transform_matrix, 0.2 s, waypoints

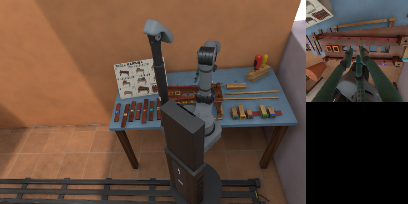R 323 259 253, -19 22 -96, 97 -11 -22, 26. Base. Camera -547 -501 1329, 36 58 -73, 75 -64 -15
matrix: 0.155 0.969 -0.193 0.323 0.970 -0.112 0.215 0.259 0.187 -0.220 -0.957 0.253; gripper: 0.026
base: 0.000 0.000 0.000

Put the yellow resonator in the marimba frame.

matrix: 0.139 0.963 -0.233 0.361 0.934 -0.049 0.354 0.209 0.329 -0.267 -0.906 0.257
